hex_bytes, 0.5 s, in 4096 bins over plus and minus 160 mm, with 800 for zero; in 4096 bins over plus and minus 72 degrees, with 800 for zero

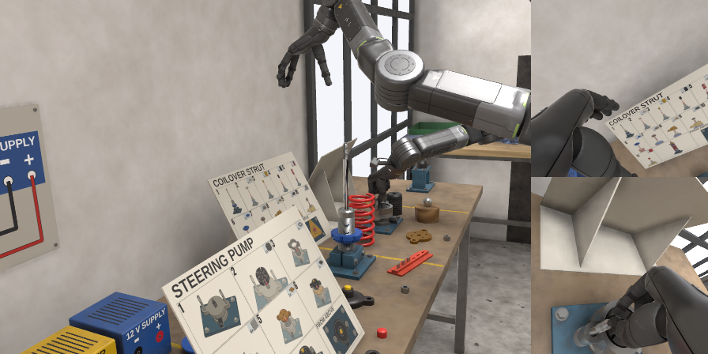R 343 482 1596, -4 100 7, -42 -9 90, 0, tips 15 40 124, 16 55 126, 6 45 63, -10 42 56, -22 42 51. L 103 65 1317, 0 100 0, 88 0 -47, 96, tips 15 12 123, 21 -106 124, 4 -106 125, -13 -107 122, -28 -104 102. Base. Camera 567, -1 23 97, 100 5 0

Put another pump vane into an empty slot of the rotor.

800800800800800800E907F67888047F18628038017F48608037F88527F87FA829800800800800800800000800800800800800800800800800800800800800800800800800800
